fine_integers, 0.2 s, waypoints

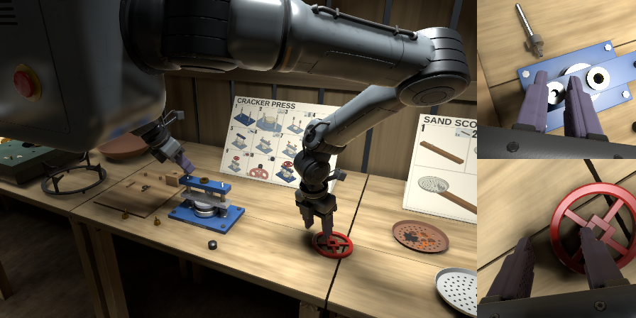R 405 -346 38, 23 -10 -97, -40 -92 0, 50. L 387 50 154, 50 -29 -82, -49 -87 0, 21. Base. Camera -368 -486 595, 82 40 -42, 43 -90 -2
40483,-34576,3769,30038,-6227,3788,4991,38725,4966,15355,27609,-7253,8683,2103,0,0,0

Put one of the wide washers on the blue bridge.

40477,-34578,3766,30038,-6226,3787,4991,38625,4966,14955,27611,-7254,8683,44,7,12,-3
